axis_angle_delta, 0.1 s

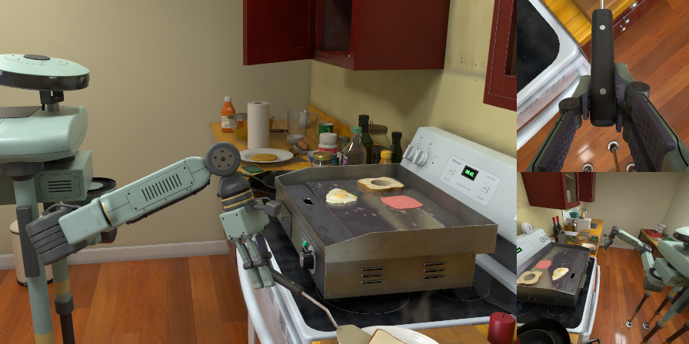R 601 -446 140, 30 -27 -91, -67 -75 1, 19. Base. Camera 404 -1396 627, 18 95 -27, 98 -19 0

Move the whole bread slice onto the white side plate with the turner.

position: -2.2 1.9 0.2; rotation: -0.52 -0.86 0.00 0.7; gripper: 0.0
base: 0.0 0.0 0.0
